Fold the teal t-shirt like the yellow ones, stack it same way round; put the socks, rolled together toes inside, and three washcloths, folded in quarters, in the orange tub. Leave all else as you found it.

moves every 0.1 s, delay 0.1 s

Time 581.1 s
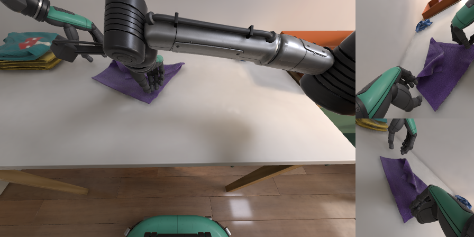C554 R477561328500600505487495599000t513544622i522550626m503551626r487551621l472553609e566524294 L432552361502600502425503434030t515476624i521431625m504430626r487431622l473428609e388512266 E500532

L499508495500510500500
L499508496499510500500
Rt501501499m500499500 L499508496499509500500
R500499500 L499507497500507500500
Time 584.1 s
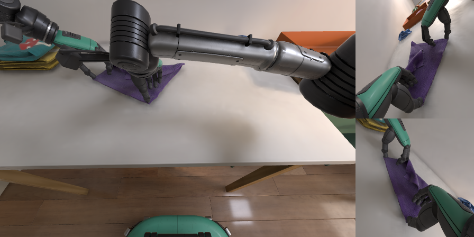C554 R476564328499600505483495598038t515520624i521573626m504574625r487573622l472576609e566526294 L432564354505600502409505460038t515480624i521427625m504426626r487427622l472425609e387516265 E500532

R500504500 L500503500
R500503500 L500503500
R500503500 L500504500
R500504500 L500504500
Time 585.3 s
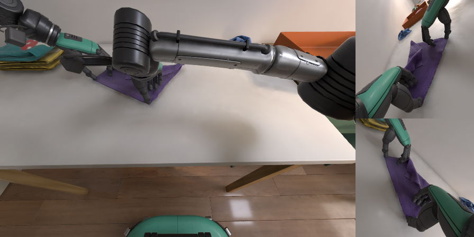C553 R476565328499600505483495598038t514520624i521573626m504574625r487573622l472576609e566527294 L432565354504600502409505460038t514479625i521427625m504427626r487427622l472425609e387516266 E500532

R500504502r500495500l500496500 Lm500505500r500505500l500505500
Ri500496500m500495500r500495500l500495500 L501504501t501494500i500505500m500506500r500506500l500505500
Rt501504500i500496500m500495500r500495500l500495500 Lt501494500i500505500m500506500r500506500l500505500
R500504503t501504500i500496500m500495500r500495500l500495500 L502504501t501494500i500505500m500506500r500506500l500505500
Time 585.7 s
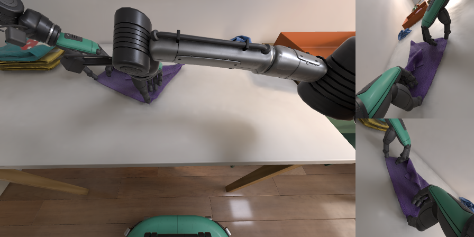C553 R476565328499600505483495598031t514522624i521567625m504568625r487567622l472571609e566527294 L433565354504600502409505460028t514476625i521433625m504433626r487433622l472431609e387516266 E500532

Rt501505500i500495500m500495500r500495500l500495500 Lt501494500i500505500m500506500r500506500l500505500
R500504503t501505500i500495500m500495500r500495500l500495500 L501504501t501493500i500505500m500506500r500506500l500505500
Rt501505500i500495500m500495500r500495500l500494500 L501504501t500493500i500506500m500506500r500506500l500505500
R500504502t500506500i500494500m500495500r500495500l500494500 L501504502t500493500i500506500m500506500r500506500l500505500
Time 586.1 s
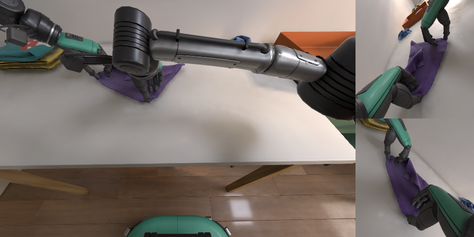C553 R476565329499600505483495598023t515524624i521562626m504562626r487561622l472564609e566527294 L433565354504600502409505460016t515470625i521438626m504440626r487441622l472437609e387516266 E500532

R500504502t500506500i500494500m500494500r500495500l500494500 Lt500493499i500506499m500507499r500506500l500505500
Rt500506500i500493500m500494500r500495500l500494500 L500505501t501493499i500506499m500507499r500506500l500505500
Rt501506500i500493499m500494499r500494500l500494500 Lt501493499i500506500m500507499r500506500l500505500
Rt501507500i500492499m500493499r500494500l500494500 Lm500506499r500506500l501505500
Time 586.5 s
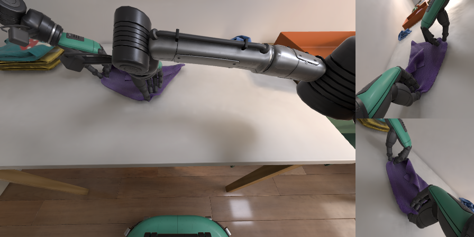C553 R476565329498600505483495598013t514529625i521557626m504557626r487555622l472557610e566527294 L434565354505600502409505460004t514464625i521444625m504446626r487448622l472443609e387516266 E500532

Rt501507499i500492498m500493499r500494500l500494500 Li500506500m500501499l501505500
Rt500507499i500493498m500493499r500495500l500495500 Lt501498499i500508498m500501499l501505500
R501505501t501510498i499494498m500496498 Lt502485495i499509496m501506497l500504500
Rt502523492i498488495m501493496 Lt503472488i498515493m501510496
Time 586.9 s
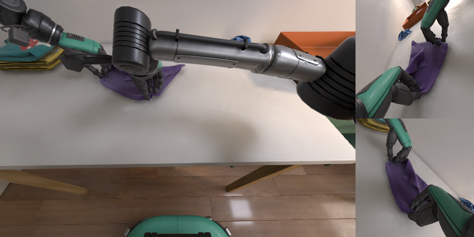C553 R476565329498600506483494598006t515532625i522552626m504553627r487548622l472550610e566527294 L434565354505600502409506460002t514464625i522447626m504446626r487453622l473450609e387516266 E500532

Rt504535485i497481492m501490494 Lt505462481i497520490m501512494
Rt504537482i498479490m501488494
R501504500500500500500
Rt504537482i497479490m501488494
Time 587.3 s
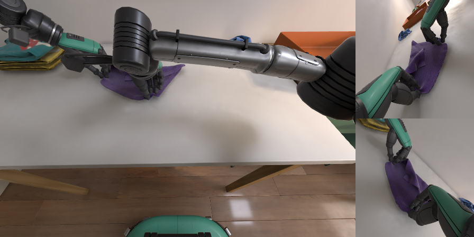C553 R476565329498600506483494598003t515534625i522551626m504553626r487547622l472549610e566527294 L434565354505600502409506460000t515461624i522446626m505447626r487453622l472451609e387516266 E500532

hold
R501504501i498478490m501487494
hold
Ri498477489
R501500500t505538482m503487494 L499500500
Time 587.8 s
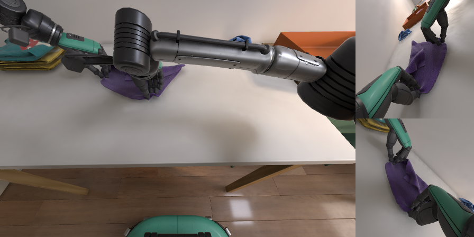C553 R476565329498600506482494598002t515535625i521551626m502552626r487547622l472549610e566527294 L434565354505600502409506460000t515461624i522446626m505447626r487453622l472451609e387516266 E500532

R501495500499500499500 L499496500
R500490500 L499491500500499500500
R500486500500500499500 L499487500500498500500
R499484501502498500500 L500485499501497499500
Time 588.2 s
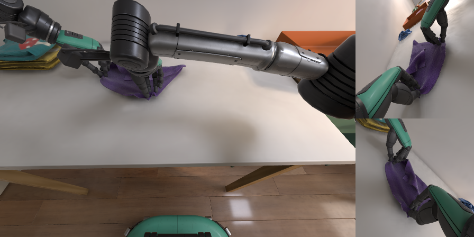C554 R476564329499600505482495598002t516535625i521551626m509553626r487547622l472549610e566526294 L434563354505600502409505460000t515461624i522446626m505447626r487453622l472451609e387515265 E500532

R499485502503497500500 L501485498501496497500
R500487503503497500500 L501487498501496497500
R499490503502498501500 L501489498501497498500
R499494501
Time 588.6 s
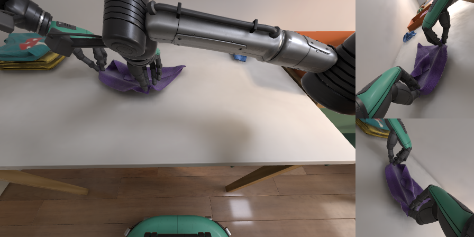C554 R476557330499600508480492598002t517535625i521551626m509552626r487547622l472549610e566524294 L434557354507600503411508455000t515461624i522446626m505447626r487453622l472451609e386514263 E500532

R500498500
L500500500
hold
hold
hold
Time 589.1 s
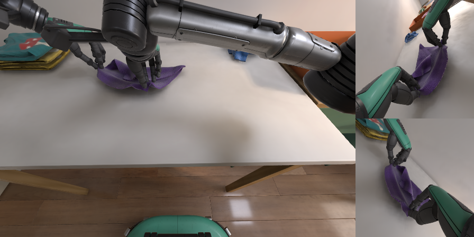C554 R476555331498600509478490597002t517535625i521551626m509552626r487547622l472549610e566523294 L434555353508600504412509454000t515461624i522446626m505447626r487453622l472451609e386514263 E500532

R500499500500499500500 L501499500
R502494501501498500500 L502494500500498499500
R505488503502497500500 L502488499501497499500
R507483504502496501500 L503483498502496498500
R507480505502496501500 L504480498501495498500
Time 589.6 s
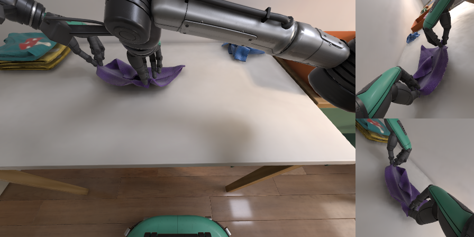C554 R476553331498599511476489596002t517535625i521552626m509552626r487547622l472549610e568522293 L435553353509599505413510452000t515461624i522446626m505447626r487453622l472451609e385513262 E500532

R508478505502495501500e511490497 L505478498501494498500
R509477505502495501500 L505476498502494498500
R510474505502494501500 L505475497502494497500
R510473503502494501500 L506473497501494497500
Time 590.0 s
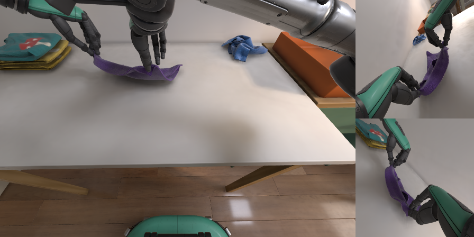C554 R480542334495599514468485594002t517535625i521552626m509552626r487547622l472549610e572519292 L437542353512599509418515444000t515461624i522446626m505447626r487453622l472451609e384510259 E500532

R511472503503494501500 L507472496502493497500
R511472502504494502500 L507471495502493498500
R511471501504494502500 L507470492502492497500
R512470500503495502500 L508470490503492497500
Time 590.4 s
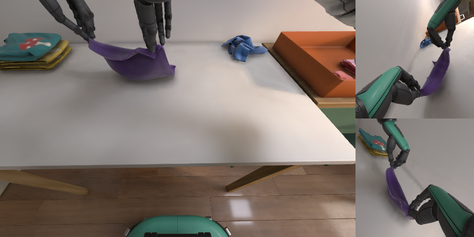C554 R485530335492598519460480590002t518535625i521552626m509552626r487547622l472549610e578517291 L440530351515598513425519436000t515461624i522446626m505447626r487453622l472451609e383507256 E500532

R512470500503495502500e512490494 L508471489503492497500
R512471500503494502500 L508471488503492497500
R511473500503494502500 L508473487503493497500e496499490
R511476500503495502500 L508475486503493497500
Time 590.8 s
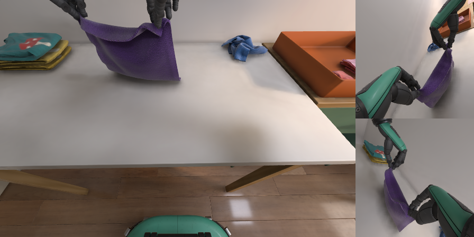C554 R490517336488597522454474585001t518535625i521552626m509552626r487547622l472549610e583513288 L443517346517597519435526429000t514461624i522446626m505447626r487453622l472451609e382505251 E500532

R510479499503496502500 L508478485502493497500
R510480498503497502500 L508479484502493498500
R509482496503497501500 L507483483502494498500t505466482
R508484496503497501500 L506485483502495498500
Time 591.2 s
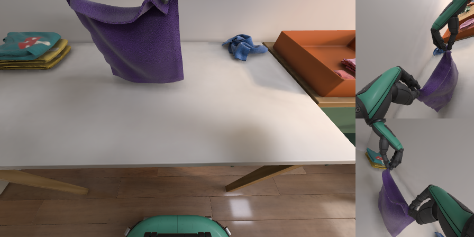C554 R494508335484595526450469581001t519536625i521552626m509552627r487547622l472549610e586512286 L447508340518595525444531423000t514461624i522446626m505446626r487453622l472451609e380503247 E500532

R506487496502497501500 L506487485502495499500
R505490497501498501500 L505490488502496499500
R504494498501499501500 L503494492
L501498497500499500500
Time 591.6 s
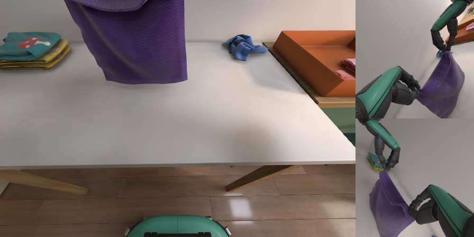C554 R497503334481594528447466578001t519536625i521552626m509552627r487547622l472549610e589511285 L449503334519594529450535421000t514460624i522446626m505446626r487453622l472451609e379503243 E500532

hold
hold
hold
hold
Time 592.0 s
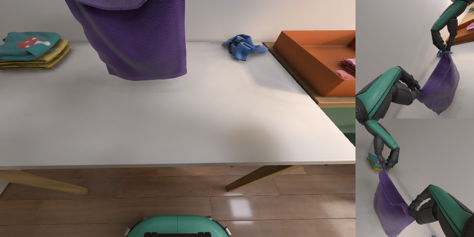C554 R497503334481594529447466578001t519536625i521552626m509552627r487547622l472549610e589511285 L449503334518594529450534420000t514460624i522446626m505446626r487453622l472451609e379503243 E500532

hold
hold
hold
hold
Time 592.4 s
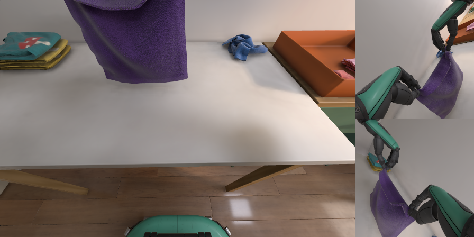C554 R497503334481594529447466578001t519536625i521552626m509552627r487547622l472549610e589511285 L449503334518594529450534420000t514460624i522446626m505446626r487453622l472451609e379503243 E500532

hold
hold
hold
R500505503e501499499 L500505503
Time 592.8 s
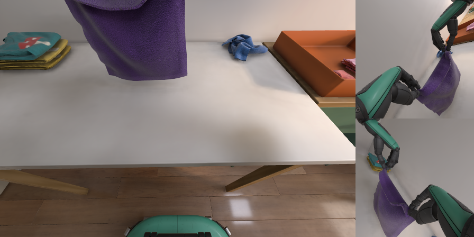C554 R497503334481594529447466578001t519536625i521552626m509552627r487547622l472549610e589511285 L449503334518594529450534420000t514460624i522446626m505446626r487453622l472451609e379503243 E500532

R500511507 L500510506
R501513510 L499512510
R501512512 L500512512
R501510515 L500510515499500500500
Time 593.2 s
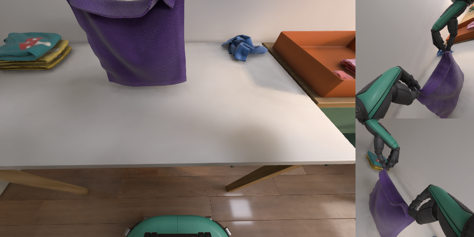C554 R497507337481594529447466578001t519536625i521552626m509552627r487547622l472549610e590513285 L449507338518594529450534420000t514460624i522446626m505446626r487453622l472451609e379504244 E500532

R500508518499500499500 L500508517
R500507520 L500507520
R500508521 L500508521499500500500e507498515
R500509522499500500500 L500509521499500501500
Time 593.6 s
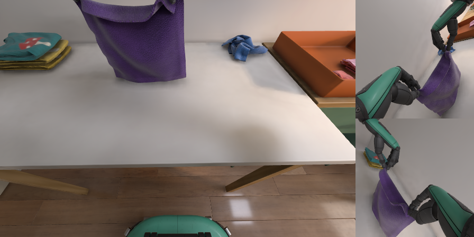C554 R497511345482594527447467578001t519536625i521552626m509552627r487547622l472549610e588515286 L449511346518594528450533420000t514460624i522446626m505446626r487453622l472451609e381502247 E500532

R500510522 L500511521
R500512521 L500512521
R500513520500501499500 L500513520500500500500
R500515520 L500514520
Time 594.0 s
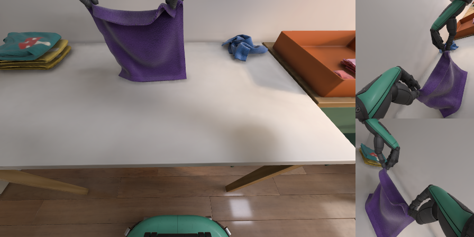C554 R497516355482595526447468579001t519536625i521552626m509552627r487547622l472549610e585517288 L449516355517595527449532420000t514460624i522446626m505446626r487453622l472451609e384501253 E500532

R500515520e496503502 L500515520499499501500
R500516519499500500500 L500516520
R500515518499500499500 L500516519499500501500
R500516518499500499500 L500516518499500501500
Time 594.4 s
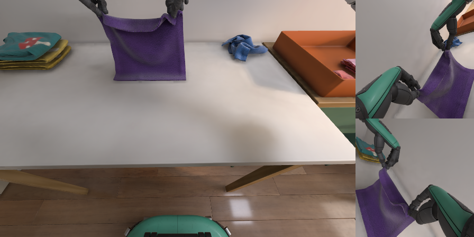C554 R497523363483595525447470579001t519536625i521552626m509552627r487547622l472549610e583519289 L449523363516595525449530419000t514460624i522446626m505446626r487453622l472451609e387501259 E500532

R500516518499500499500 L500516518
R500516517499500499500 L500516517499500501500
R500515515499500499500 L500516516
R500515514499500499500 L500515514499500501500
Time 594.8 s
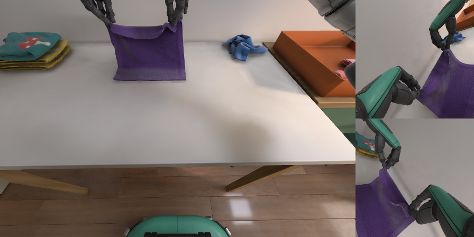C554 R497530371485596523446472580001t519536625i521552626m509552626r487547622l472549610e579521291 L449530371515596523449528419000t514461624i522446626m505446626r487453622l472451609e391502265 E500532

R500514514 L500515513499499501500
R500514513499500500500 L501514513499499501500
R500513511499500499500 L500513512499500501500
R500512510499500499500 L500511510
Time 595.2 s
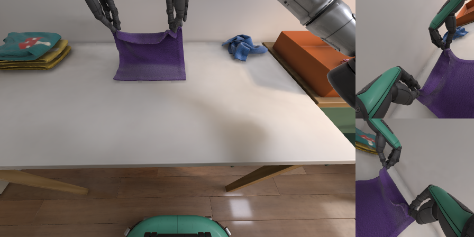C554 R497537377486597521446474580001t519536625i521552626m509552626r487547622l472549610e575524292 L449537377514597521449525418000t514461624i522446626m505446626r487453622l472451609e395504270 E500532

R500510509 L500510509499500500500
R500506505 L500506505
hold
hold
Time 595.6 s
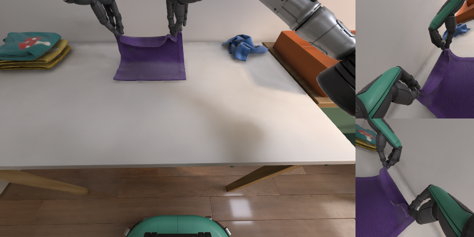C554 R497540380487597521446475580001t519536625i521552626m509552626r487547622l472549610e572525292 L449540380514597520448524418000t514461624i522446626m505446626r487453622l472451609e398506273 E500532

hold
hold
hold
R500501495499500499500 L500501495500500501500
R501502490498500499500 L500502491499500502500
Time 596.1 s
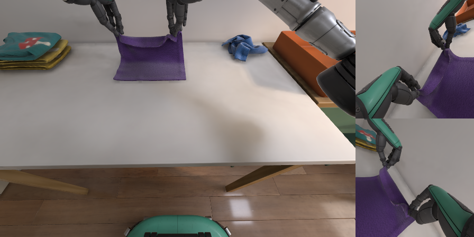C554 R497540380487597521446475580001t519536625i521552626m509552626r487547622l472549610e572525293 L449540380514597520449524418000t514461624i522446626m505446626r487453622l472451609e398506273 E500532

R501503488498499499500 L500502488498501502500
R501503487497499499500 L500504487498501501500
R500505486497499498500e507498498 L500505486498501502500
R500506485497499498500 L500506485497501502500
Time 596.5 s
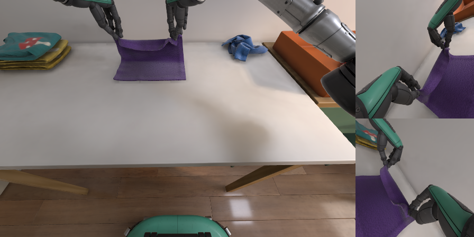C554 R497542376488598518445478580001t519536625i521552626m509552626r487547622l472549610e575526292 L449541376512598519447522418000t514461624i522446626m505446626r487453622l472451609e395505271 E500532

R500506484497499498500 L500506484497501502500
R500507484497499498500 L500508484496501502500
R500509484496499497500 L500508484496501502500
R499510484496500498500 L501509484496501502500
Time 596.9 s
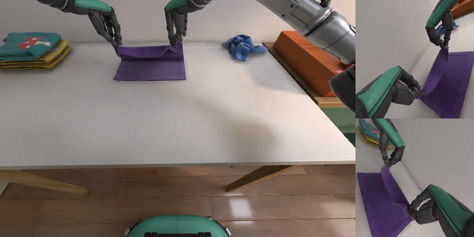C554 R497545369491599513443484581001t519536625i521552626m509551626r487547622l472549610e578526291 L449545369509599514446516418000t514461624i522446626m505446626r487453622l472451609e393504268 E500532

R499510485496500498500 L501510484496501502500
R500510485497499497500 L501510484497501502500e494504495
R500510485497499497500 L501510484497501503500
R500511485496500498500 L500511485496501503500
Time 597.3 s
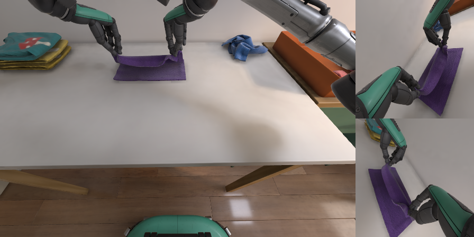C554 R497550362494599508442490581001t519536625i521552626m509551626r487547622l472549610e580528290 L449550362506599509444511418000t514461624i522446626m505447626r487453622l472451609e390505265 E500532

R500513487496500498500 L500513487496501502500
R500512490497500497500 L500512490497501502500
R500511493497500498500 L500512493497501502500
R500511496497500498500 L500512496497500502500
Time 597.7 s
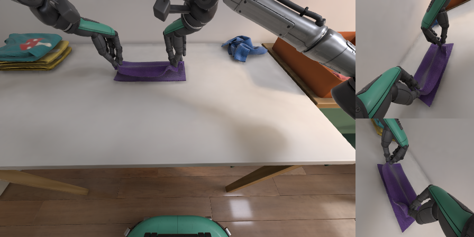C554 R497555356498600503442496581001t519536625i521552626m509551626r487547622l472549610e581529290 L449555356502600504443504418000t514461624i522446626m505447626r487453622l472451609e388506264 E500532

R500512498497500498500 L500513498497500502500
R500512499 L500511499
R500507499499500499500 L500506500
hold
